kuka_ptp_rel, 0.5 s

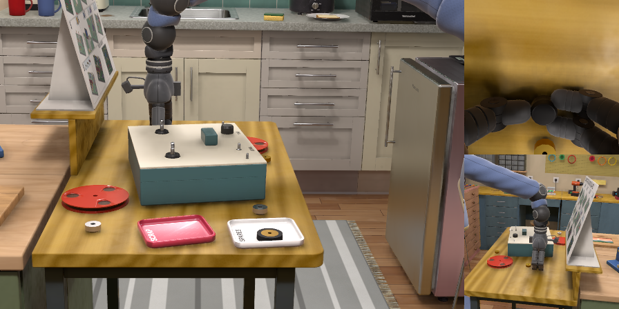R joints 118 31 -129 93 -65 22 -134, 843 -242 2, 0 0 -100, 23 -97 0, 16, tips 0 -21 158, 15 19 160, -15 16 160. Torso joints 549. Base. Camera 355 1443 512, 18 -94 -29, -98 -19 2

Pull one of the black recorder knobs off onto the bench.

PTP_REL {A1 1.21, A2 0.02, A3 0.33, A4 -0.08, A5 -1.04, A6 1.06, A7 -0.36}
GRIP(37.9)
SET_thumb({thumb_x 0.0, thumb_y -10.3, thumb_z 0.3})
SET_index({index_x 0.0, index_y 10.9, index_z 0.1})
SET_middle({middle_x 0.0, middle_y 12.8, middle_z 0.2})
